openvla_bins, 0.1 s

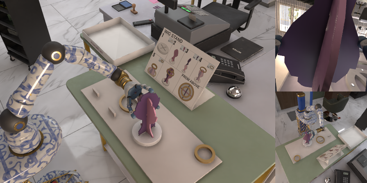R 43 56 1104, 58 56 -59, 77 -61 18, 139, tips 0 -81 147, 65 37 147, -67 38 148. Base. Camera 1045, -2 -71 -71

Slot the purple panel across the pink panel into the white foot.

128 129 129 128 128 128 223 128 128 128 128 128 128 128 128 128 128 128 128
